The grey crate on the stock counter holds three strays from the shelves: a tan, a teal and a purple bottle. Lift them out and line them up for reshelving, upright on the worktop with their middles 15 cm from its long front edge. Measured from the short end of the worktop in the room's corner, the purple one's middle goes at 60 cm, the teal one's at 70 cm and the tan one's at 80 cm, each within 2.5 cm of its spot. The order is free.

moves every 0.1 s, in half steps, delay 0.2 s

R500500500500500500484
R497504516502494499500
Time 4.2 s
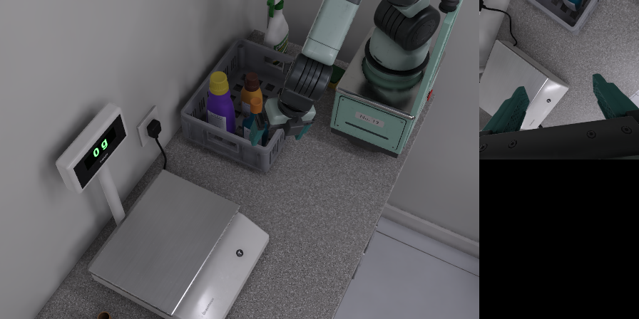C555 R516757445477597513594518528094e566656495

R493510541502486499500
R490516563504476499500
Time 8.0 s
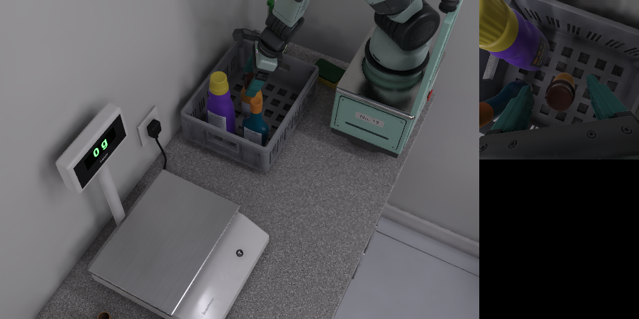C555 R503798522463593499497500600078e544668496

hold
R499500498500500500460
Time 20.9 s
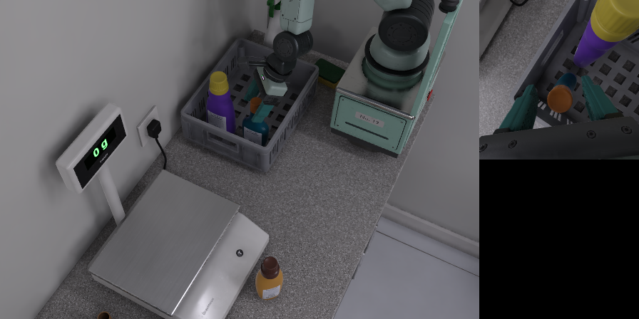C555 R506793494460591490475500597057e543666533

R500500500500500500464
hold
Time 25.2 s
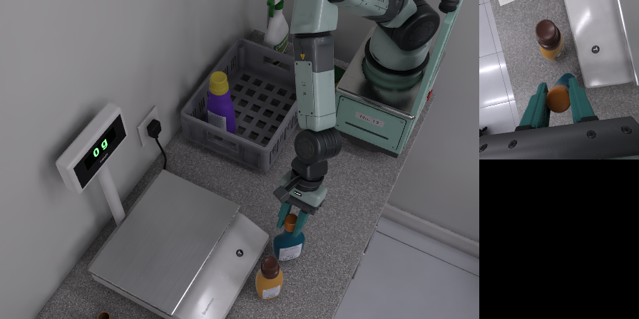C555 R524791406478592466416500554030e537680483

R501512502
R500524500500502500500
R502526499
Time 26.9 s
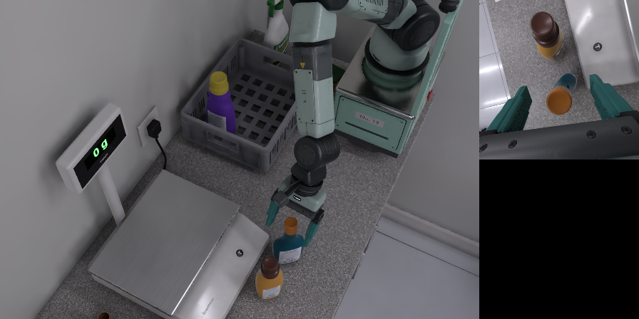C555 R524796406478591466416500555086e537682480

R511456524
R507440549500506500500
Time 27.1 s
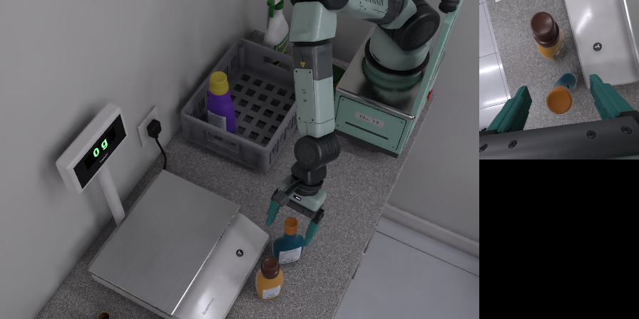C555 R525796406478591466416500555086e537682480

R501440574500512500500
R486450592500518500500
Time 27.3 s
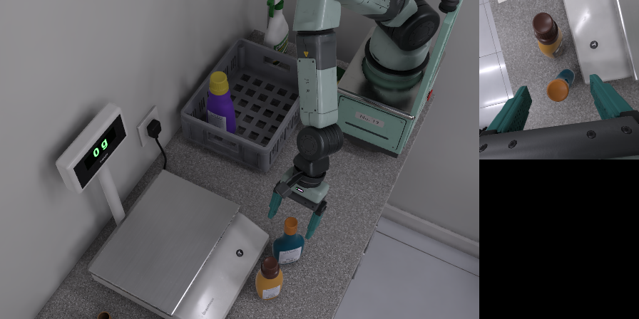C555 R526790409478591466417500555086e539678483

R470464602500520500500
R461474601500522500500
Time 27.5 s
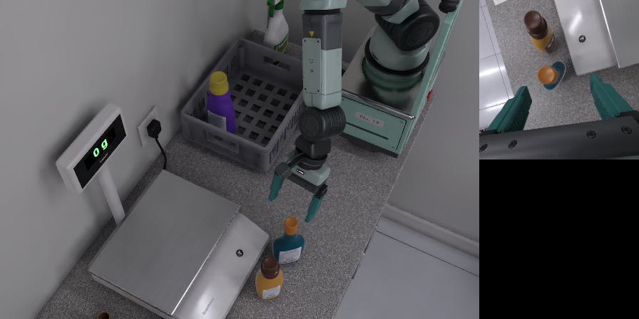C555 R525784418476591467420500560086e543671490

R460478601502524499500
R456480603502524499500
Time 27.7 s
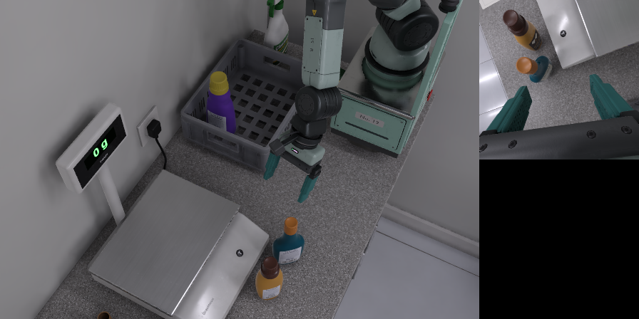C555 R522780429473591469424500565086e547665497

R454482603500526500500
R454482603500526500500
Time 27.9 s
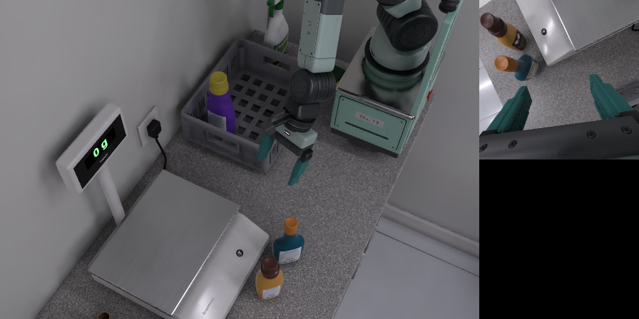C555 R517778440471591472431500572086e550662503

R456482603500526500500
R455484601502526499500
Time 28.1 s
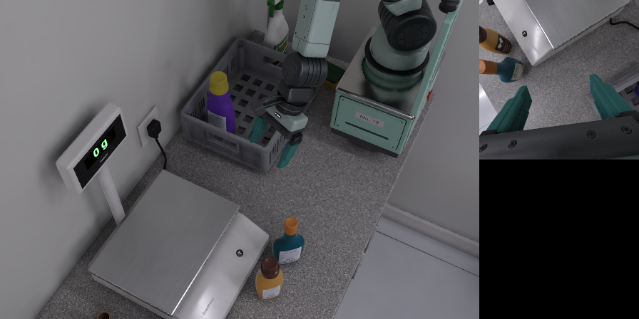C555 R512776451468591474438501578086e554659509

R455484601502526499500
R455484605500526500500
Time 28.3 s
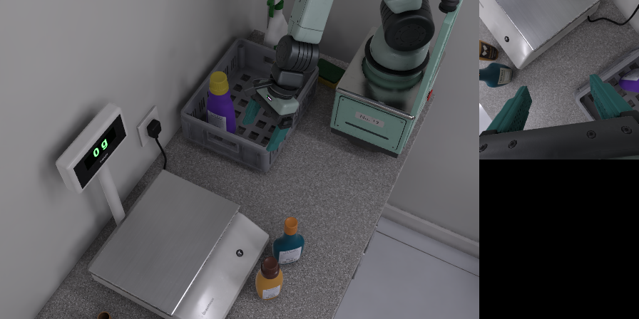C555 R508774461466591477445501584086e557657514

R456484603500524500500
R454484603502524499500
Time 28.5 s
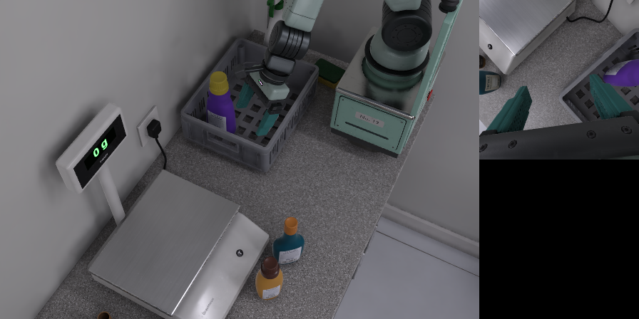C555 R503772472464591481454501589086e559656519

R453486601502524499500
R455492601500522500500
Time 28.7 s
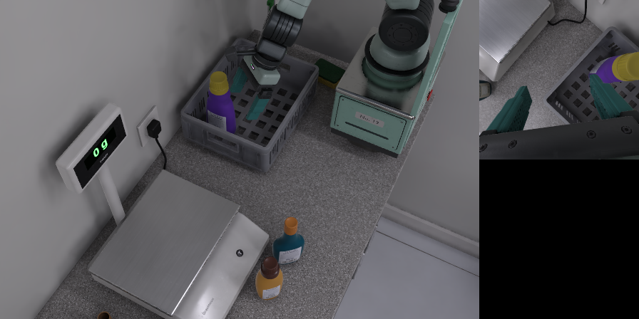C555 R498771483463591484462501593086e560655525

R456496598501518502500
R465500580501514502500
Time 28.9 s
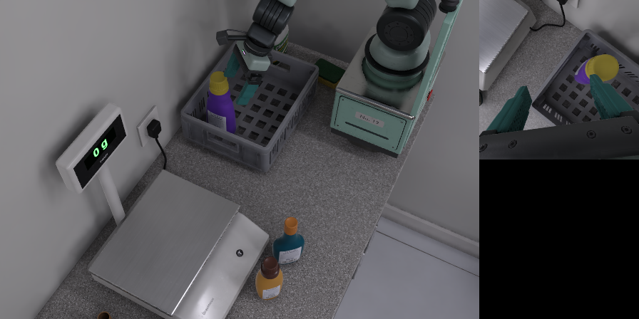C555 R493769494462592488470500595086e561655531

R471502563500510500500
R484502533500506500500
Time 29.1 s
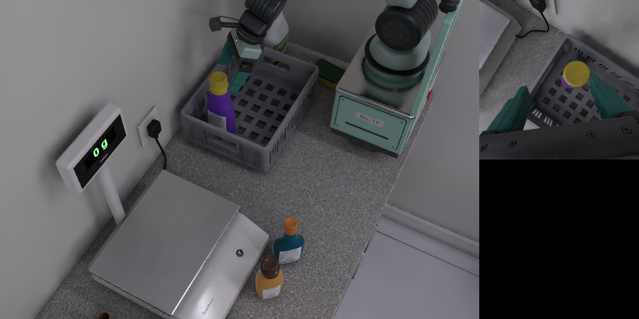C555 R489769504461591490476500597086e561656536

hold
R500500500
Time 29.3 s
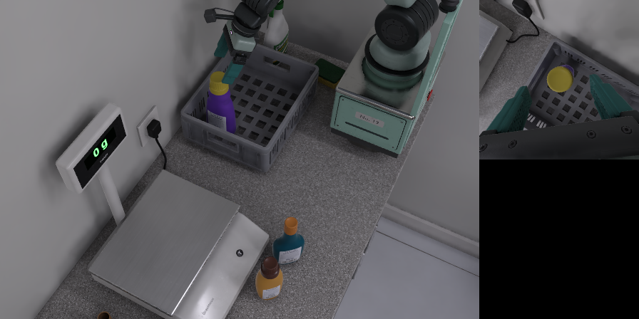C555 R486769510461591491479501598086e561657540

hold
R499504498
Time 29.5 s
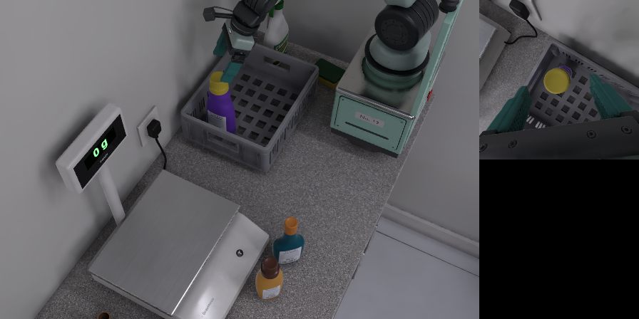C555 R486769510460591491480500598086e560657540

R491532493
R481562488
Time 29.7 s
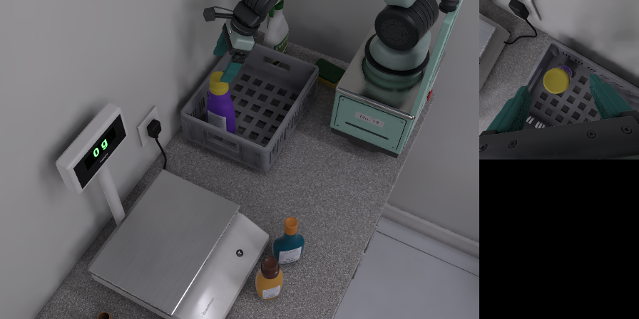C555 R486770510460591492480500598086e560657540

R479572488502500499500
R482564491
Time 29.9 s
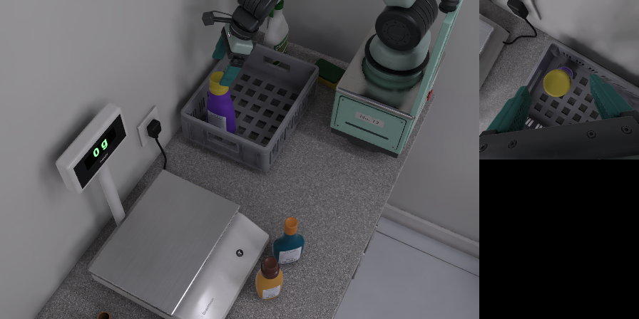C555 R485774509460591491480500598086e558658538

R490538495
hold
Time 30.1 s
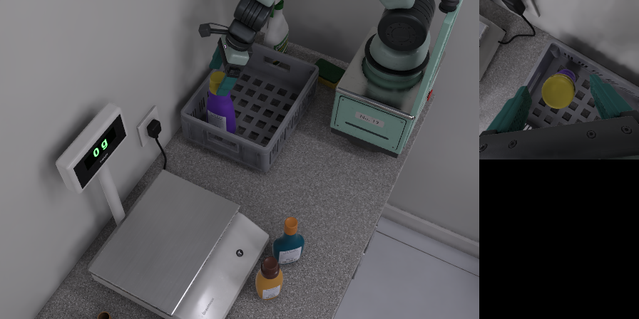C555 R482782508461592492480500598086e551661534

R498500501500500500500
hold
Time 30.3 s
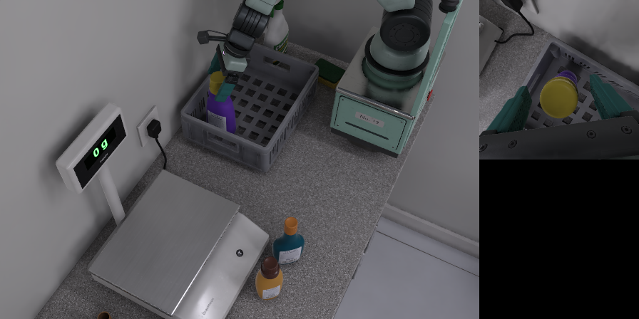C555 R482785508461592492480500598086e547663529

hold
R499500498500500500460
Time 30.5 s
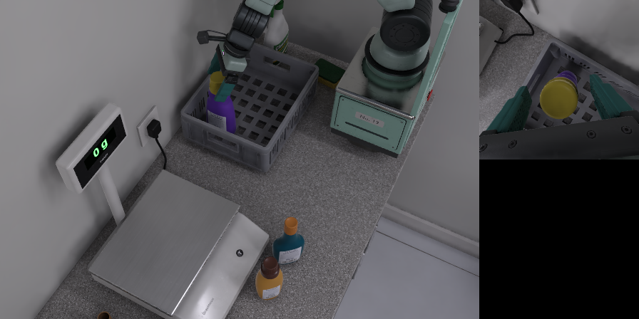C555 R481785508461592492480500598086e547663529

R500500500500500500460
R500500500500500500460
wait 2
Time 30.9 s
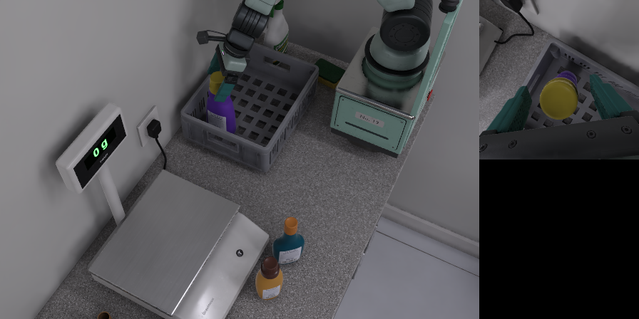C555 R481785508461592492480500598086e546663529

R500500500500500500460
R500500500500500500460
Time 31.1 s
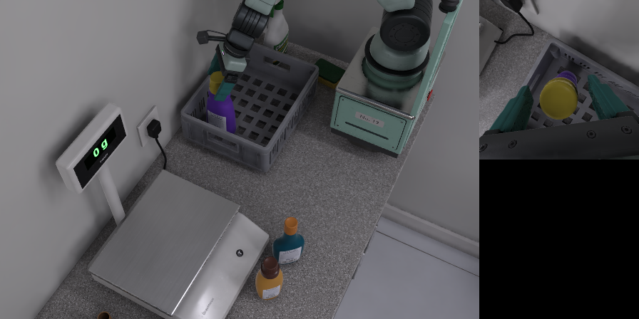C555 R481785508461592492480500598074e546663529

R500500500500500500460
R500500500500500500490
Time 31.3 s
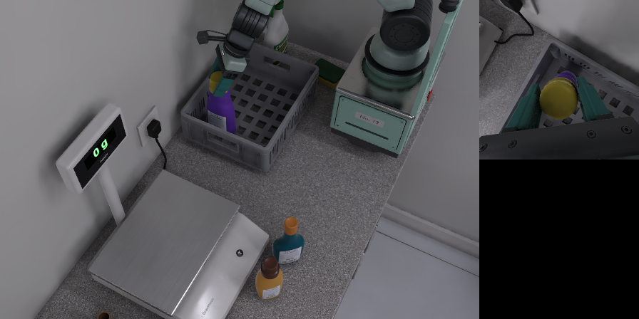C555 R481785508461592492480500598051e546663529

R500500500500500500490
R500496500500500500490
R500476500
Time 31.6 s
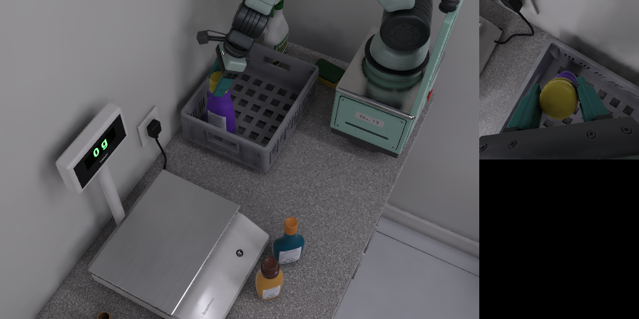C555 R481785508461592492480500598051e546663529

R498448501
R499416503
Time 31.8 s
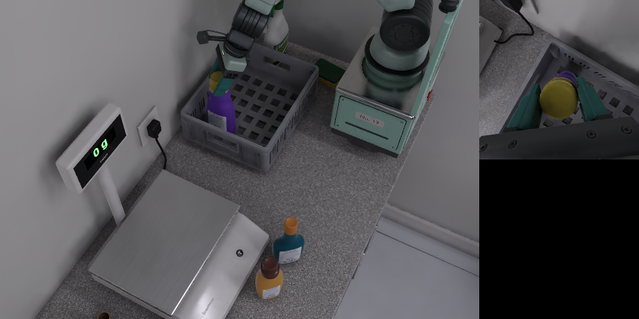C555 R481784508461592492480500598051e546663529

R502394499
R504384494498496501500
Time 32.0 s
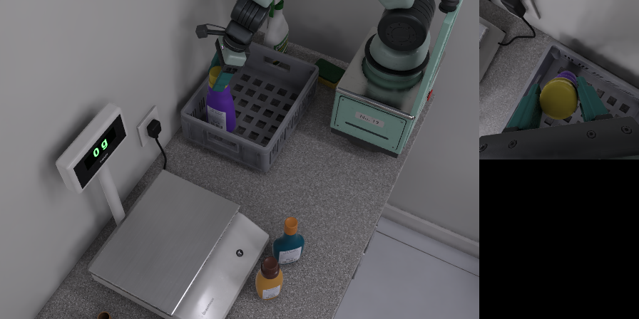C555 R481778508461592492480500598051e550662534

R509386484498492501500
R526404461500488500500
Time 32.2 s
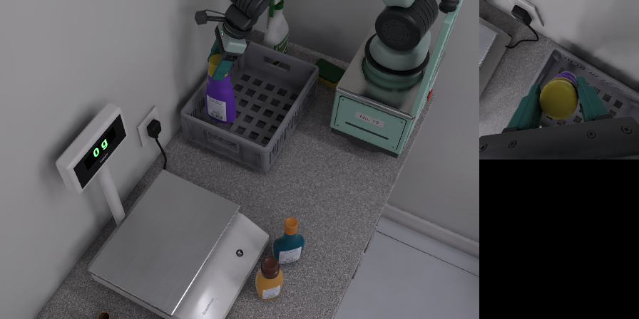C555 R482766508461592492480500598051e557659540

R543424436501486502500
R556452419499486503500
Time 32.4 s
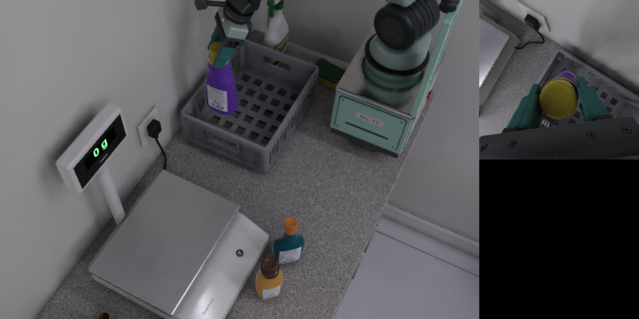C555 R483755506461592490476500597051e564656542

R562472412498484501500e534486477
R567482406500482500500e523490481
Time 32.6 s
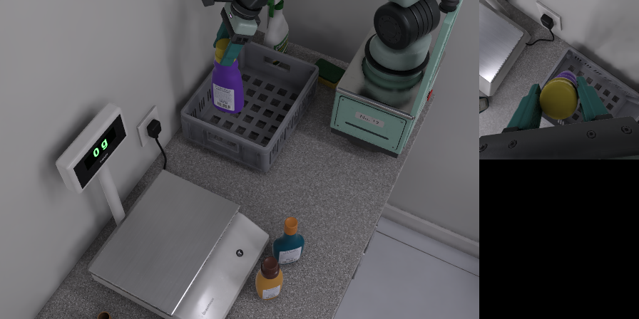C555 R488748498461591489471499596051e571653540

R567488406500482500500e520490474
R569492401500480500500e521490465
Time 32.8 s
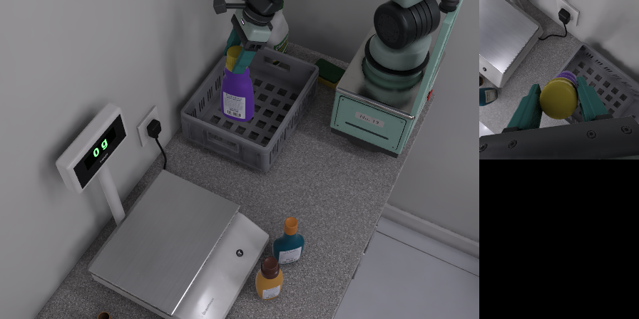C555 R495746489462592486465500594051e575651537

R567494406500480500500e518492466
R567494408498480501500e514494467
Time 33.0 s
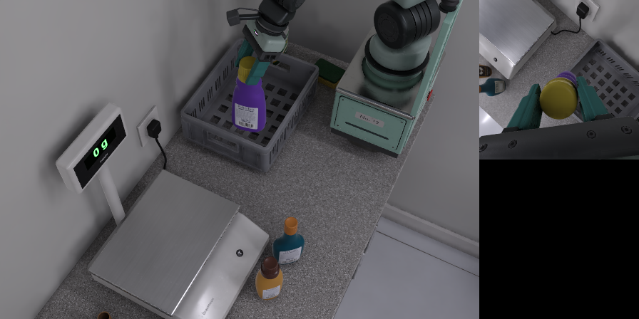C555 R503745478463592484459499591051e578650534

R570496403498480501500
R567500408499482498500
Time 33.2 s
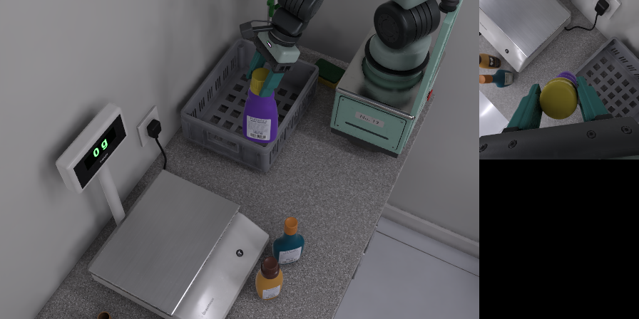C555 R510744468464592481452499588051e580649530

R567502408500480500500e494500464
R564506411500482500500e481502471
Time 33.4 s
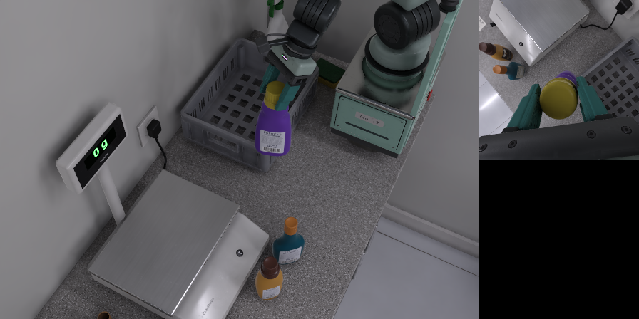C555 R517744458465591479446500584051e582648526

R559510415498484501500e463508475
R554522424498484501500e443514476
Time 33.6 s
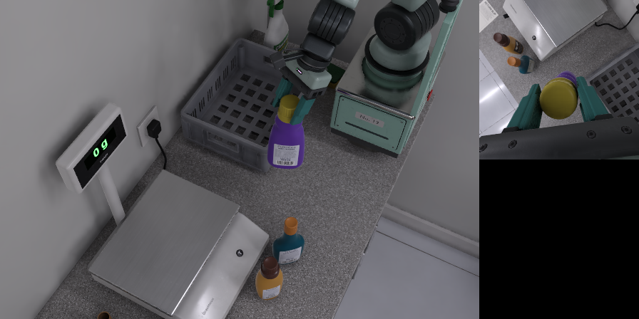C555 R524745449467591476440499580051e582648522

R548538432499486498500e426520471
R538556444499488498500e428524458
